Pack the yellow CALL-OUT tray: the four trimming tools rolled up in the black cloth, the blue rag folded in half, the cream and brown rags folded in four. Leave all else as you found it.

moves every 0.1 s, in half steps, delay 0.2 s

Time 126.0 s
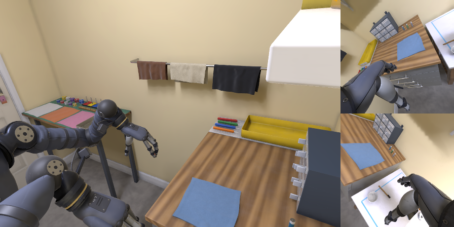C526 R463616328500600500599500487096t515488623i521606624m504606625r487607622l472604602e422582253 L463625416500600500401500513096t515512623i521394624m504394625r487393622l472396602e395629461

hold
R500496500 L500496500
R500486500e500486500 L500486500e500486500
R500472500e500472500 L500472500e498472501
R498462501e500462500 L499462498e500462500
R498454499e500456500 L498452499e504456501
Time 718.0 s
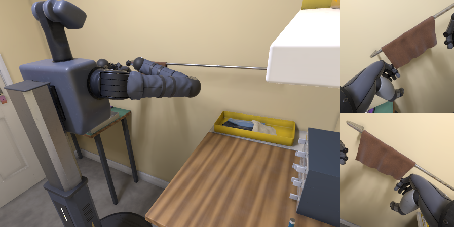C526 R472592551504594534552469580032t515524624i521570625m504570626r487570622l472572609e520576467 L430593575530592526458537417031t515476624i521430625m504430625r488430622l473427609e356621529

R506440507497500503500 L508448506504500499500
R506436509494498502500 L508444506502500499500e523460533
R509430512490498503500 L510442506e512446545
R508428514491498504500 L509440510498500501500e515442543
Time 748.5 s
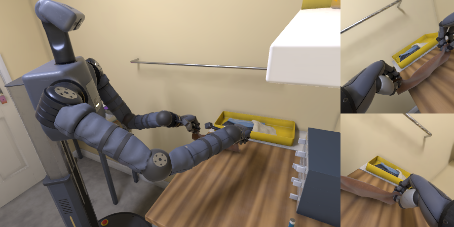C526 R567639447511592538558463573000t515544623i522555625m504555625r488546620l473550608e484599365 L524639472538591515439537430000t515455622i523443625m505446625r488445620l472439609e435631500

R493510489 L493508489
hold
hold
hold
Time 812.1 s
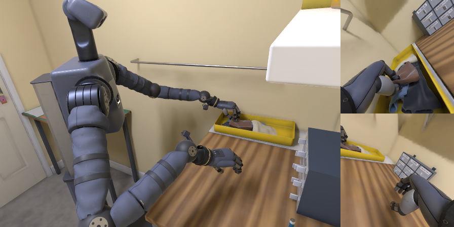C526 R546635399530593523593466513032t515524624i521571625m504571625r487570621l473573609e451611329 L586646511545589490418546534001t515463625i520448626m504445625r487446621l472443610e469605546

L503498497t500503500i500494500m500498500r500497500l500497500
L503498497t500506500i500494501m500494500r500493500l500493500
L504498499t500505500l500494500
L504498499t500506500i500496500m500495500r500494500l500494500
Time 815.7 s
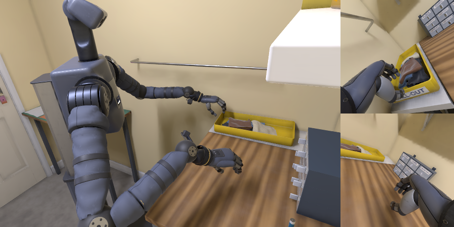C526 R546635399530593523593466513032t515524624i521571625m504571625r487570621l473573609e451611329 L565640523547588489416548526038t515479624i521427625m504427625r487427621l473424609e446610558

L501524498
L501524498
L507518496
L513508493
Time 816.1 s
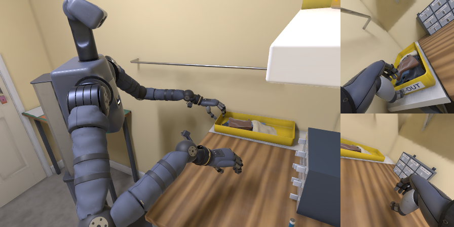C526 R546635399530593523593466513032t515524624i521571625m504571625r487570621l473573609e451611329 L565645522547588489416548526038t515479624i521427625m504427625r487427621l473424609e446611557

L511502493
hold
hold
L499500502
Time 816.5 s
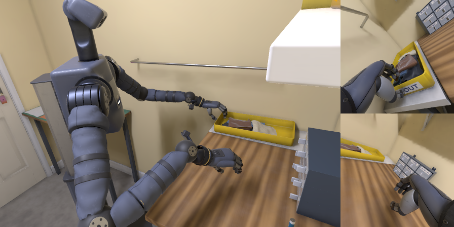C526 R546635399530593523593466513032t515524624i521571625m504571625r487570621l473573609e451611329 L567647521547588489416548526038t515479624i521427625m504427625r487427621l473424609e448612555

L501500502
L505500497
L513500493
L514500492
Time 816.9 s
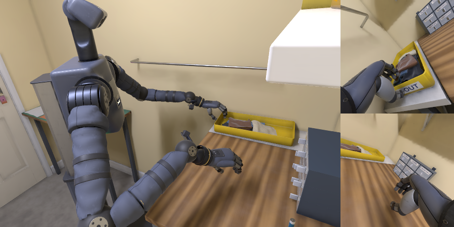C526 R546635399530593523593466513032t515524624i521571625m504571625r487570621l473573609e451611329 L567647521547588489416548526038t515479624i521427625m504427625r487427621l473424609e448612555

L516500490
L516500490t501499500
L514500492
L514500490t501499501
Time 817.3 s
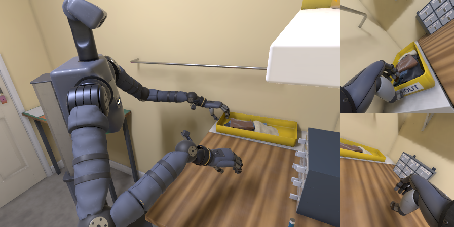C526 R546635399530593523593466513032t515524624i521571625m504571625r487570621l473573609e451611329 L570647519547588489416548526039t514480624i521427625m504427625r487427621l473424609e451612553

L516500490
L516500492
L514500492
L514500490t501498500
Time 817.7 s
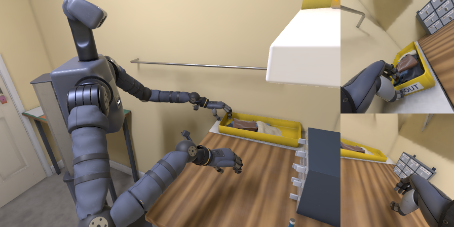C526 R546635399530593523593466513032t515524624i521571625m504571625r487570621l473573609e451611329 L573647518547588489416548526039t515480625i521427625m504427625r487427621l473424609e454612551

L514500490
L514500492t501498499
L516500492
L516500490
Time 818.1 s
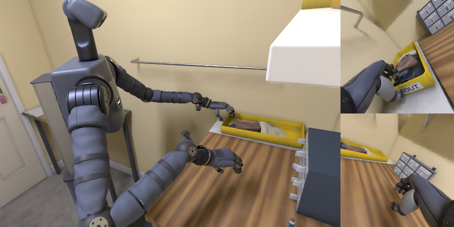C526 R546635399530593523593466513032t515524624i521571625m504571625r487570621l473573609e451611329 L577647516547588489416548526038t515480625i521427625m504427625r487427621l473424609e457612549

L514500492
L514498492
L516498492
L514500492
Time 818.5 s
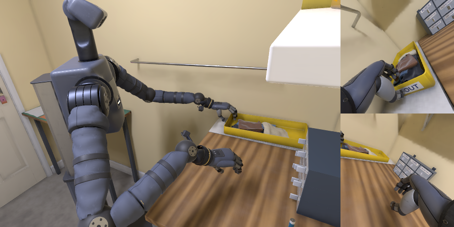C526 R546635399530593523593466513032t515524624i521571625m504571625r487570621l473573609e451611329 L580647514547588489416548526038t515480624i521427625m504427625r487427621l473424609e460612547

L514500490
L514500490t500499500
L514500490
L514500492
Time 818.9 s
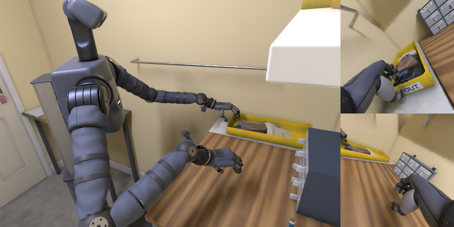C526 R546635399530593523593466513032t515524624i521571625m504571625r487570621l473573609e451611329 L583647512547588489416548526038t515480624i521427625m504427625r487427621l473424609e463611544

L516500492t500498500
L516500492
L514500492
Lt500498500
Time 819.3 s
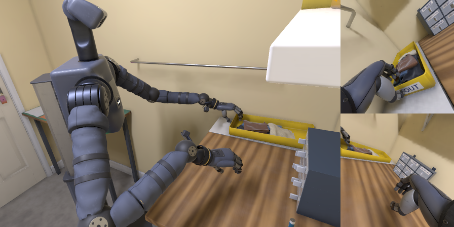C526 R546635399530593523593466513032t515524624i521571625m504571625r487570621l473573609e451611329 L587647510547588489416548526038t515480624i521427625m504427625r487427621l473424609e467610542

hold
L500500500
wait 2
L503500497
L509500494t500499500
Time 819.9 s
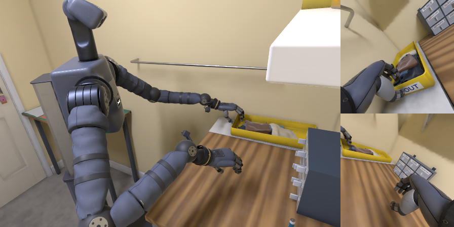C526 R546635399530593523593466513032t515524624i521571625m504571625r487570621l473573609e451611329 L588647509547588489416548526038t515479624i521427625m504427625r487427621l473424609e468610540

L513500493
L515500494
L515500494
L513500493t500499499
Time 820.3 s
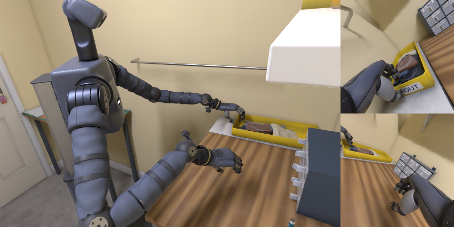C526 R546635399530593523593466513032t515524624i521571625m504571625r487570621l473573609e451611329 L589647508547587489416548526038t515480625i521427625m504427625r487427621l473424609e470609539

L513500493
L513500493
L514500492
L514498492t501498500
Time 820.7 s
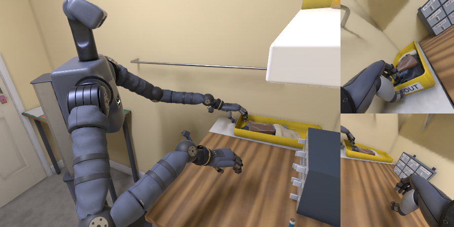C526 R546635399530593523593466513032t515524624i521571625m504571625r487570621l473573609e451611329 L592647507547588489416548526038t515480624i521427625m504427625r487427621l473424609e473608537

L513500495
L513500495
L513498493
L513500493
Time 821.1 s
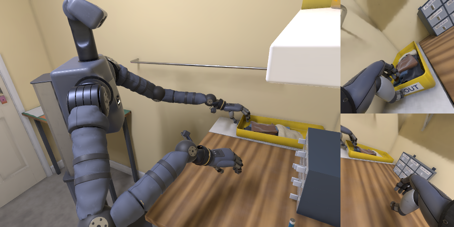C526 R546635399530593523593466513032t515524624i521571625m504571625r487570621l473573609e451611329 L595647506547588489416548526039t515480624i521427625m504427625r487427621l473424609e476606535

L513500493t501498500
L514500492
L514500492
L513500495
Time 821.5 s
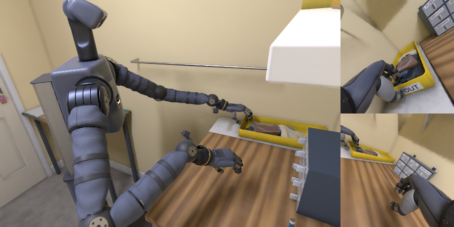C526 R546635399530593523593466513032t515524624i521571625m504571625r487570621l473573609e451611329 L598647504547588489416548526038t515480624i521427625m504427625r487427621l473424609e479605532

L509500496t500498501
hold
hold
Lt500498500
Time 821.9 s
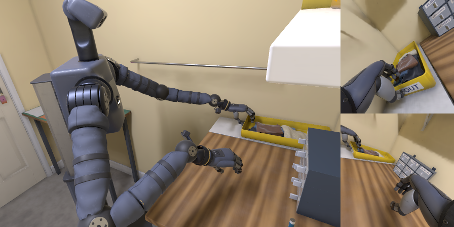C526 R546635399530593523593466513032t515524624i521571625m504571625r487570621l473573609e451611329 L601647503547588489416548526038t515480624i521427625m504427625r487427621l473424609e482603530

hold
hold
Lt500499499
L502502499
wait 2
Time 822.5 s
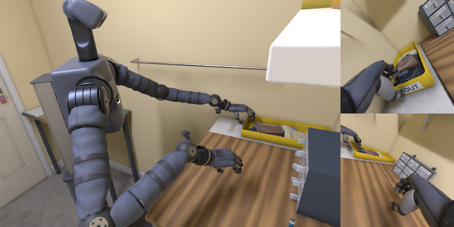C526 R546635399530593523593466513032t515524624i521571625m504571625r487570621l473573609e451611329 L601647503547588489416548526037t515479625i521427625m504427625r487427621l473424609e482603530

Rt500498500i500501500m500501500r500502500l500501500 L500496500
R498496501t500497500i500502500m500502500r500503500l500503500 L492484502
R496492501t500495500i500504500m500504500r500505500l500504500 L485468506t500502500i500498500m500497500r500497500l500497500
R496492499i500504500m500504500l500504500 L479460506498498501500
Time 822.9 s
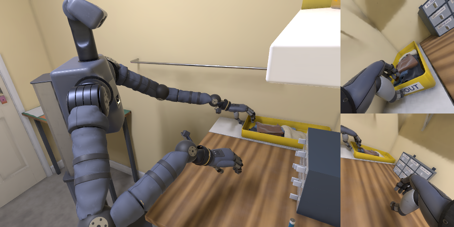C526 R546635399530593523593466513033t515523624i521571625m504571625r487571621l473573609e451611329 L601647503547588489416548526038t515479624i521427625m504427625r487427621l473424609e482603529

R496492499t500496501i500504500m501504500r500503500l500503500 L478456504496496501500t500505500i500496500m500496500r500496500l500497500
R494492500t500496501i500504500m501504500r500503500l499504500 L479460499t500504500l500497500
R496492499t501496500m500503500r500503500 L478460495496498501500t500504500i499497500m500497500r501497500l500497500
R496492499t501496500i500504500m500504500r500505500l500504500 L475468492496496501500t500504500i499497500m500497500r501496500l500497500
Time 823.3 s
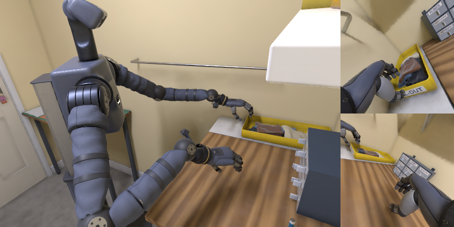C526 R545633399530593523593466513043t514518624i521576625m504576626r487576621l473578609e451610328 L597638503547587489416549524044t515482624i522423625m504423625r487423621l473421609e477605534

R496492501r500503500 L475472492496494501500i500497500m500497500l500497500
R496492501t500496500i499505500m500504500r500505500l500504500 L472478489497494503500t500504500i500496500m500497500r500496500l500496500
R496490499r500503500l500503500 L469480485497494503500m500497500
R496492499t500495500i500505500m500505500r500505500 L468482481499494502500t500504500i500496500m500496500r500496500l500497500
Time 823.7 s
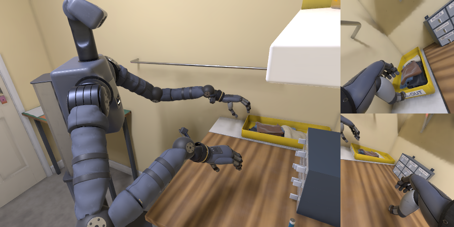C526 R544632399530593523593466513052t515513625i521580625m504580626r487581621l473583609e451610328 L591631502547587488415548519052t515487624i521420625m504419625r488419621l473417609e473608537

R496492499i500503500l500503500 L466484480497494503500t500503500i500497500l500498500
R496492499t500495500i500504500m500505500r500505500l501503500 L465484476496494501500t500504500i500496500m500496500r500496500l500497500
R496492499i500503500l500504499 L465486476496492501500i500497500m500497500l500497500e480518495
R496492499t500495500i500505500m500505500r500505500l500505499 L462488475497492503500t500505500i500496500m500496500r500496500l500497499
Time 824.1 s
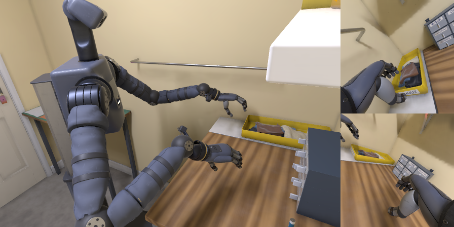C526 R543630399530593523593466513062t515508625i521586625m504586626r487586621l472587609e451609327 L584627498546588488413547514061t515491624i521415625m504415625r488415621l473412609e468613536

R496492501t500496500 L462488475499494502500i500497500m500497500l500498499
R494492502t500495500i500505500m500505500r500505500l500505499 L462488473499494502500t500505500i500496500m500496500r500496500l499495498
R496490499t500495500i500504500m500504500r500504500l500503499 L462488473497494503500i500496500m500496500r500496500l499495498
R496492499t500495500i500504500m500505500r500504500l500503499 L462488473497494503500t500504500i500496500m500495500r500495500l499493498
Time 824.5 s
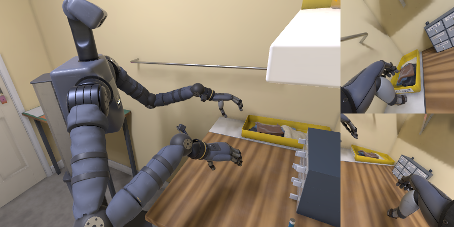C526 R543628399530593523593466513073t515503625i521591625m504591626r487591621l473593608e451608326 L576624492546588489412546508070t515496624i521411625m504411625r488410621l473411609e464617534

R496492499t500495500i500504500m500504500r500504500l499504498 L464490472497492503500t500504500i500496500l499494498
R496492499t500496500i500504500m500504500r500504500l499504498 L464490474497492503500t500505500i500495500m500495500r500495500l499494497
R496490499t500496500i500505500m500505500r500505500l500505498 L465490476497494503500l500496498
R496490501t500497500 L465490476497494503500t501505500i500495500m500495500r500495500l500496498
